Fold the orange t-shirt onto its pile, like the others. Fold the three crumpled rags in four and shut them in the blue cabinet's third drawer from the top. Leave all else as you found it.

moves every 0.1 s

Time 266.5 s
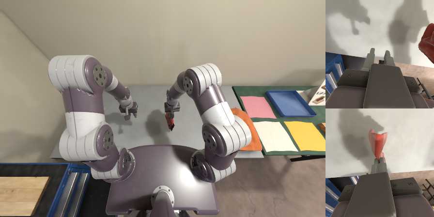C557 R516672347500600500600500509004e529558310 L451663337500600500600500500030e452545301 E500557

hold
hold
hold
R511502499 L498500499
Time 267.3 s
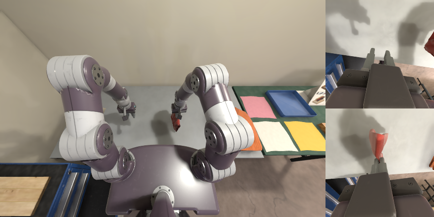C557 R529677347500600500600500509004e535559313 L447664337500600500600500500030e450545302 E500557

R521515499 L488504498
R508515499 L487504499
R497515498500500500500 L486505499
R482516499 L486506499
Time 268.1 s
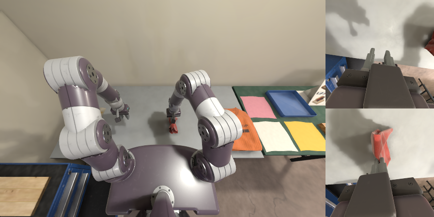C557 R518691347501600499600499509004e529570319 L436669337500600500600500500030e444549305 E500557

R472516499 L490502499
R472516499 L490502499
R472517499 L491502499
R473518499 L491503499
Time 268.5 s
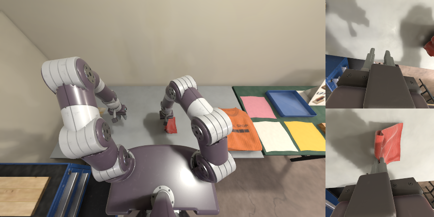C557 R506699347501600499600499509004e520578320 L432670337500600500600500500030e441550306 E500557

R474518499 L491503499
R474519498 L491503499
R475520498 L492503498
R475520499501500501500 L493503498
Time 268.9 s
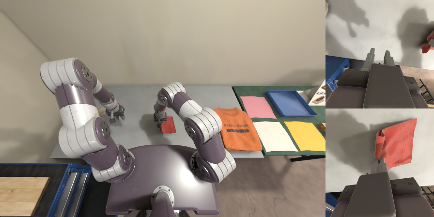C557 R495707347501600499600499509004e512586321 L428672336500600500600500500030e439551307 E500557

R476520500 L494503499
R477520499 L496502499
R478518499 L498501499
R482514499
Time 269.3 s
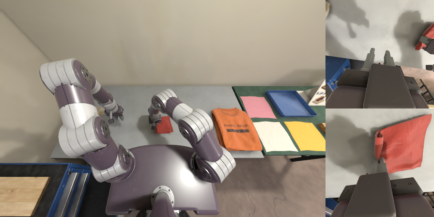C557 R485716347500600500600500509004e505596320 L426673336500600500600500500030e437552307 E500557

R487510499
R494504499
R499500499
hold
hold
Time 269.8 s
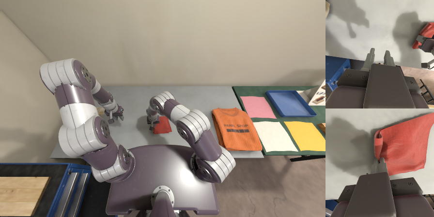C557 R482718347500600500600500509004e503600320 L426673336500600500600500500030e437552307 E500557

hold
hold
L502499499
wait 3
R505495499 L502497498
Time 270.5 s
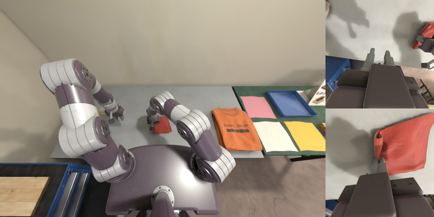C557 R482718347500600500600500509004e503600320 L426673336500600500600500500030e437552307 E500557

R510489499 L504496497
R515482498 L506494496
R519478497 L507493494
R522475497 L507493493
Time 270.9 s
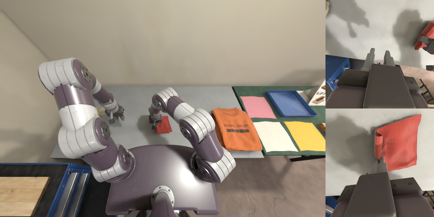C557 R487712346500600500600500509004e507592320 L428671335500600500600500500030e439550305 E500557

R522473496 L508493492
R521472496 L508493492
R521472495 L507493492
R521472495 L507493491
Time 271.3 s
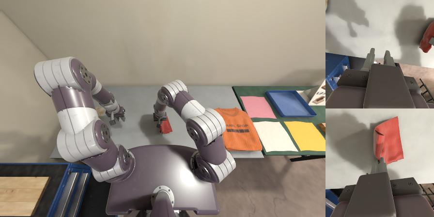C557 R497700345499600501600501509004e513580318 L431668332500600500600500500030e441548303 E500557

R520472494500501499500 L507493490
R519472493499502499500 L507493489
R518471492499502500500 L507493489
R518471491500502500500 L507493488
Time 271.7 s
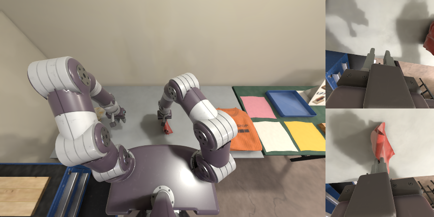C557 R503690343500600500600500507004e520569314 L433666329500600500600500500030e442545299 E500557

R518471491 L506494488
R517472490500502499500 L506494487
R515474490 L506495488
R511478492 L505495490
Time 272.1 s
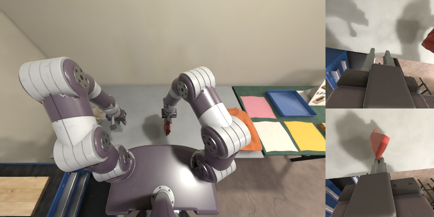C557 R511677338500600501600500505004e526558308 L435664324500600500600500500030e444543294 E500557

R508484494499501500500 L503496492
R505491497
R502497499 L501499498
hold
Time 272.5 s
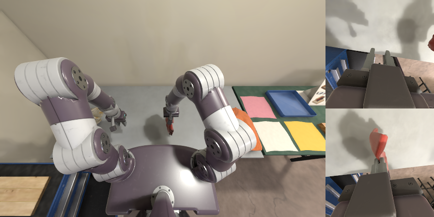C557 R513673337500600500600500504004e528555306 L436663322500600500600500500030e445542293 E500557

hold
hold
hold
hold
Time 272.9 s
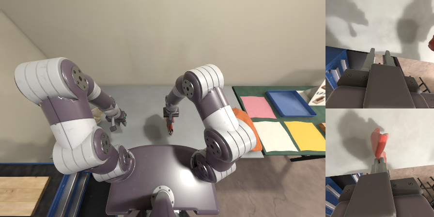C557 R513673337500600500600500504004e528555306 L436663322500600500600500500030e445542293 E500557

hold
hold
hold
hold
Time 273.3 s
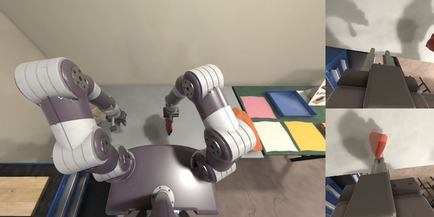C557 R513673337500600500600500504004e528555306 L436663322500600500600500500030e445542293 E500557

hold
hold
hold
hold
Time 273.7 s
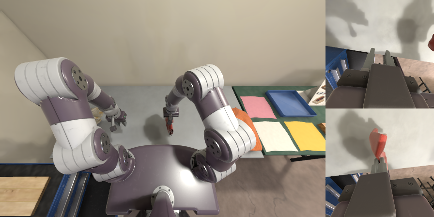C557 R513673337500600500600500504004e528555306 L436663322500600500600500500030e445542293 E500557

hold
hold
hold
hold
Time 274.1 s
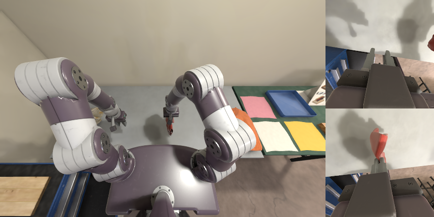C557 R513673337500600500600500504004e528555306 L436663322500600500600500500030e445542293 E500557

hold
hold
hold
hold
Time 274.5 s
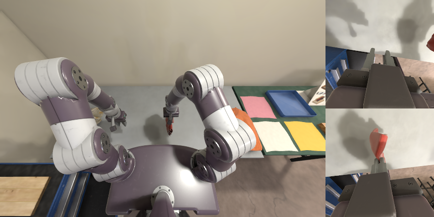C557 R513673337500600500600500504004e528555306 L436663322500600500600500500030e445542293 E500557

hold
hold
hold
hold
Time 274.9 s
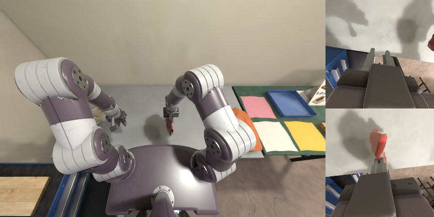C557 R513673337500600500600500504004e528555306 L436663322500600500600500500030e445542293 E500557

hold
hold
hold
hold
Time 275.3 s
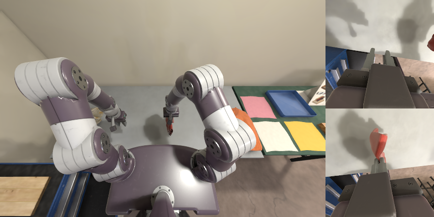C557 R513673337500600500600500504004e528555306 L436663322500600500600500500030e445542293 E500557

hold
hold
hold
hold
